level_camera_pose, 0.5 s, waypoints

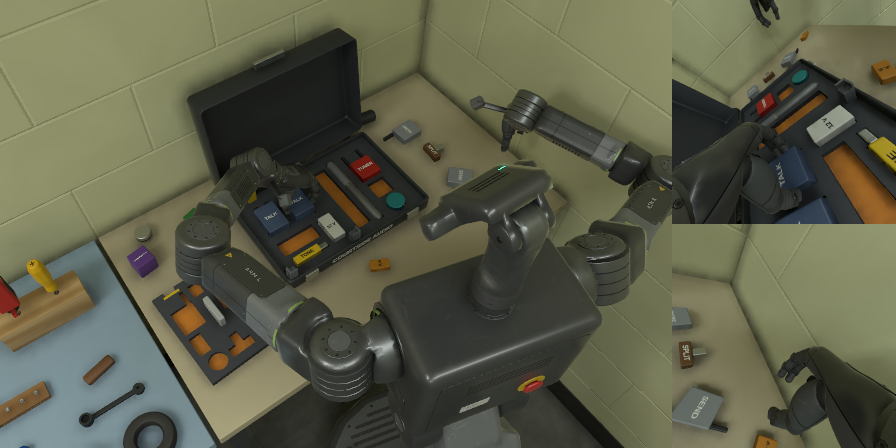R 418 1125 1033, 1 100 -1, 33 0 94, 44, tips 15 17 124, 24 76 125, 7 76 125, -10 40 66, -21 39 59. L -87 1218 905, 0 100 0, -82 0 -58, 51, tips 14 -11 124, 23 -77 125, 7 -77 126, -10 -43 56, -22 -42 51. Base. Camera 1268, 0 82 57, 100 0 0
R604781508501600499533500594044t500500500i500500500m500500500r500500500l500500500 L478805476500600500418500442051t500500500i500500500m500500500r500500500l500500500 B500500500

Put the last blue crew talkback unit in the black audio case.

R604781508501600499533500594043 L478805476500600500419500442036t502479497i499509498m500511497r500501500l501500500
